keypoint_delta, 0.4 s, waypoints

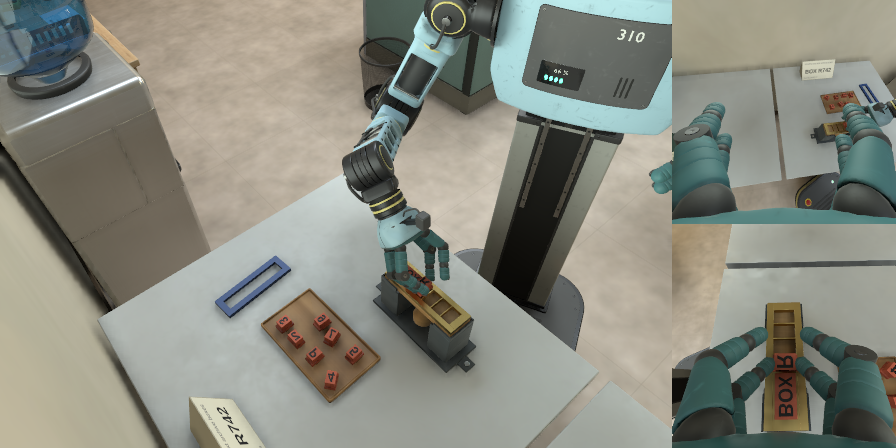R 115 740 511, 43 72 -55, -79 0 -61, 31, tips 19 -23 131, 19 24 131, -19 19 132, -19 -17 132. L 369 410 349, -69 61 -40, -51 -1 86, 112, tips 19 66 131, 19 -66 131, -19 -66 131, -19 66 131. Base. Camera 882, -4 75 66, 100 6 0

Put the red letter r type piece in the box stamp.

R500509500503499503496499497t500500499i500500500m500492498r500507498 L500500500500500500500500500 B500500500
